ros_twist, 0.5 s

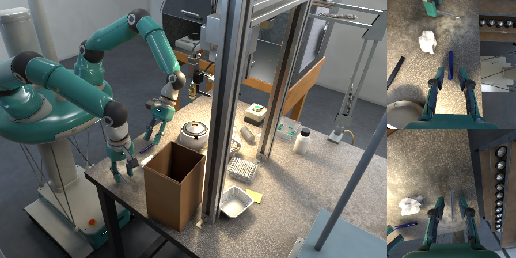R 629 -143 27, 0 0 -100, -25 -97 0, 33. L 577 43 32, 0 -59 -81, -100 0 0, 33. Camera 1186 -551 714, -46 65 -60, 79 61 4

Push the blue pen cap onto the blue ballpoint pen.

right_twist: {linear: {x: 0.001, y: 0.000, z: -0.020}, angular: {x: 0.00, y: 0.00, z: 0.00}}
right_gripper: {position: 0.033}
left_twist: {linear: {x: 0.001, y: -0.001, z: -0.021}, angular: {x: 0.00, y: 0.00, z: 0.00}}
left_gripper: {position: 0.033}
